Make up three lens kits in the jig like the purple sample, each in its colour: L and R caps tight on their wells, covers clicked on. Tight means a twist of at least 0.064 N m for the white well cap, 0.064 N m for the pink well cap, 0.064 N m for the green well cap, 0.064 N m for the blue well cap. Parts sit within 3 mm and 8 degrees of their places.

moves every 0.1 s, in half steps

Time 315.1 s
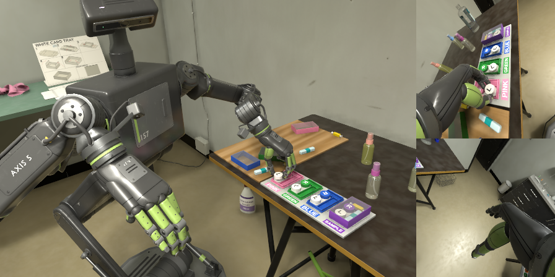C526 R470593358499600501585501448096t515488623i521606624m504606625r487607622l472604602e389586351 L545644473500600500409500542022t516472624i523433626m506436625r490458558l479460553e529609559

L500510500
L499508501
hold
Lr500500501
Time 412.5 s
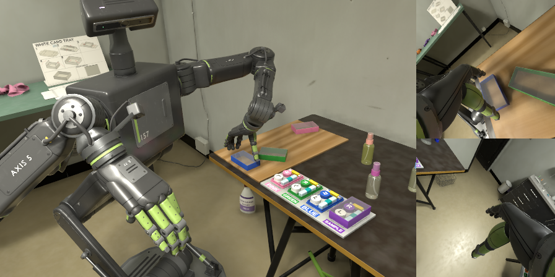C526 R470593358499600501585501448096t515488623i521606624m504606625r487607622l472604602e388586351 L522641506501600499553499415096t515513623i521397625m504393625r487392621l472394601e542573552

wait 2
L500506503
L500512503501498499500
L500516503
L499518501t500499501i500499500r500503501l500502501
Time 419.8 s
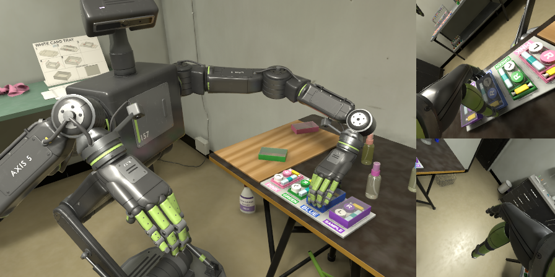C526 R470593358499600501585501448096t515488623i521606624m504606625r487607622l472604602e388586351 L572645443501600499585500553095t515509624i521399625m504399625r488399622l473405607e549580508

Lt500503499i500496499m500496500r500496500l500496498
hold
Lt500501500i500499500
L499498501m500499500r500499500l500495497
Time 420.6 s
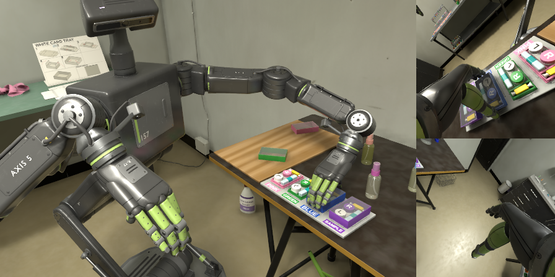C526 R470593358499600501585501448096t515488623i521606624m504606625r487607622l472604602e388586351 L572645443501600499585500552096t515512623i521395625m504395625r488395622l473397603e549581508

L500490503l499499500
L499482501
L499474501
L497468506t500502500i500498499m500497500r500497499l500497498
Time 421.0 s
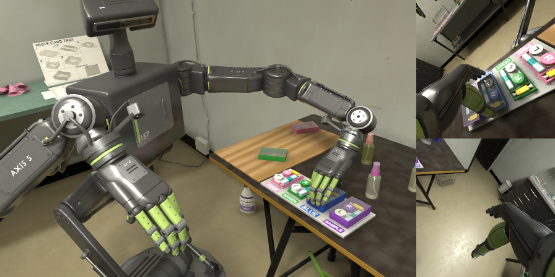C526 R470593358499600501585501448096t515488623i521606624m504606625r487607622l472604602e388586351 L572642443501600499585500552096t515511623i521395625m504395625r488395622l472398603e549579509

L497468511500502500500
L490472530500510500500
L480480557500520500500t500501500
L471486584500530500500e503484571
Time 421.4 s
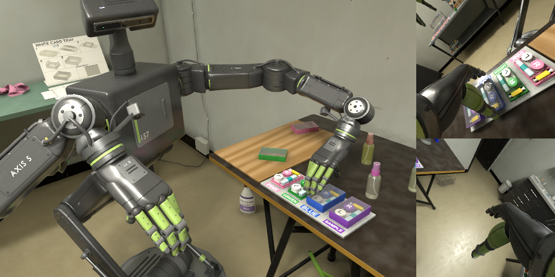C526 R470593358499600501585501448096t515488623i521606624m504606625r487607622l472604602e388586351 L571637448501600499588500548096t515513623i521397625m504393625r488392621l473397603e550576516

L462492609500540500500e499482581
L457496623500546500500e491484595
L455498627501546501500e485492595
L454500629501546501500e479494592
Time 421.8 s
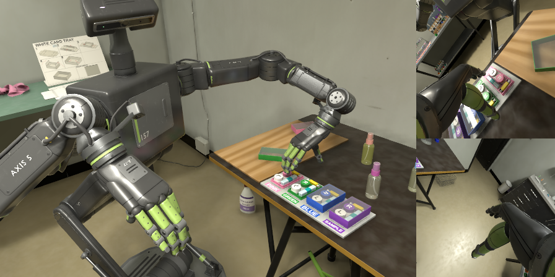C526 R470593358499600501585501448096t515488623i521606624m504606625r487607622l472604602e388586351 L563636471502600499598499520096t515513623i521397625m504393625r488392621l473397603e548573536

L455500627501546501500e474492589
L455502625501546501500
L457508620501544501500
L462514606501540501500
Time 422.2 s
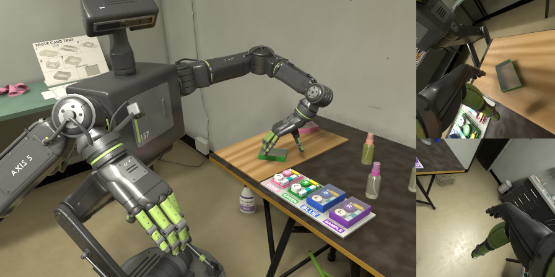C526 R470593358499600501585501448096t515488623i521606624m504606625r487607622l472604602e388586351 L552637500501600499598498483096t515513623i521397625m504393625r488392621l473397603e541572555

L469518585504532501500
L479518558504520501500
L489516531501510501500
L496510513500506500500
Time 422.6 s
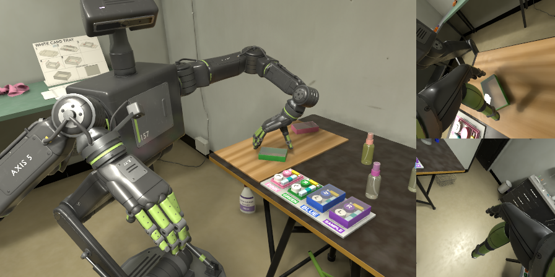C526 R470593358499600501585501448096t515488623i521606624m504606625r487607622l472604602e388586351 L548641514501600500594499466096t515513623i521397625m504393625r488392621l473397603e536574564

L499504504
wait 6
L499498499
hold
hold
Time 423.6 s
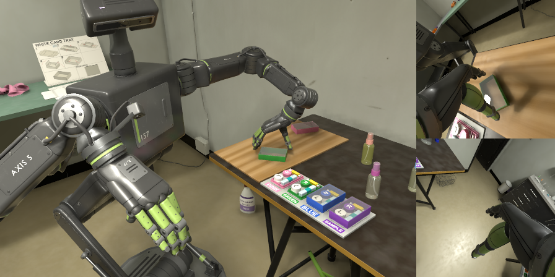C526 R470593358499600501585501448096t515488623i521606624m504606625r487607622l472604602e388586351 L547641514501600500594499465096t515513623i521397625m504393625r488392621l473397603e536574564

hold
L500504500
L501512499
L501518499
L500518500t500498501i500499500m500501500r500503501l499500500
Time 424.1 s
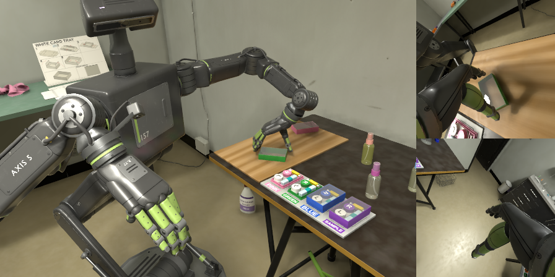C526 R470593358499600501585501448096t515488623i521606624m504606625r487607622l472604602e388586351 L548644514501600500594499465096t515513623i521397625m504393625r488392621l473397603e536575563

L499514501t500493502i500501500m500502500
L499510501t500499500i500499499m500501500
L500506500t500495501i500501500m500503500
Lt500502499m500501500l500498499
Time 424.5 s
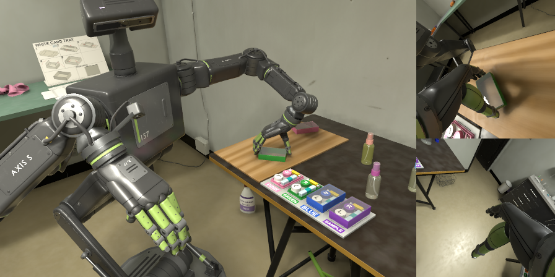C526 R470593358499600501585501448096t515488623i521606624m504606625r487607622l472604602e388586351 L548647514501600500594499465096t515510624i521397625m504394625r488395622l472399604e536576563

Lt500501500i500499500m500501500
Lt500498501i500502501m500506500r499505500l500504502
Ll500504502
Lt500497501m500506501r500505500
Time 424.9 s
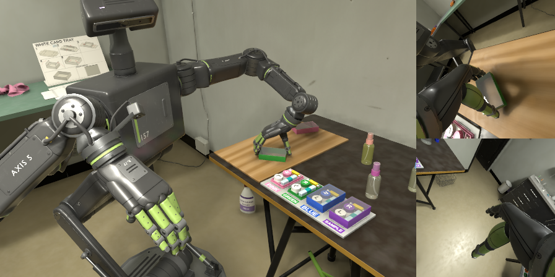C526 R470593358499600501585501448096t515488623i521606624m504606625r487607622l472604602e388586351 L548647514501600500594499465096t515510624i521397625m504399625r487399622l472401605e537576563

Lt500496501m500500501r500505500l500502501
Lt500491502i500504501m500501500r500501500
Lt500486503i500506502m500502500r500501500
Lt500486503m500503500r500502500
Li500506501m500504500
hold
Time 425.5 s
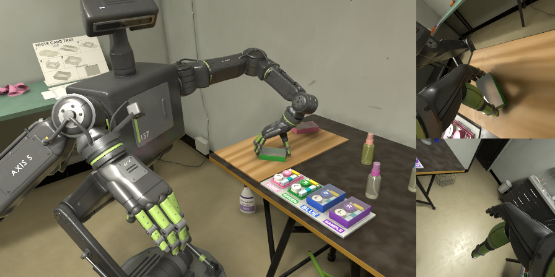C526 R470593358499600501585501448096t515488623i521606624m504606625r487607622l472604602e388586351 L548647514501600500594499465093t515507625i521399626m504400625r487400621l472403606e537576563

Lt499488502r500503501
hold
L499498501
L499490501
L500482500e501490501
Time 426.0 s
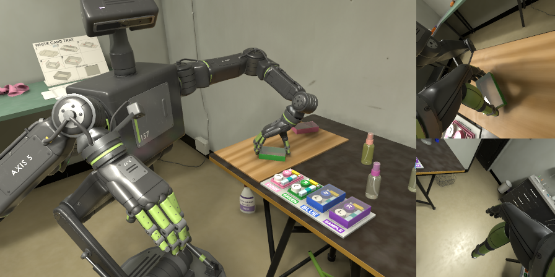C526 R470593358499600501585501448096t515488623i521606624m504606625r487607622l472604602e388586351 L548645514501600500594499465092t515507625i521400626m504400625r487400622l472403606e536575563

L500470500e497488500
L500462500e497486503
L500458494500496500500
L503458486500492500500
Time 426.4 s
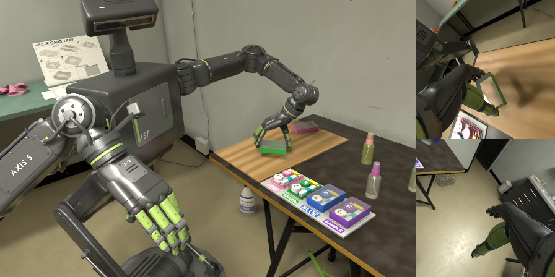C526 R470593358499600501585501448096t515488623i521606624m504606625r487607622l472604602e388586351 L548638513501600500594499467092t515507625i521400626m504400625r487400622l472403606e536573563

L510468462500482500500
L517478435500470500500
L524490408500456500500
L531496390500448500500
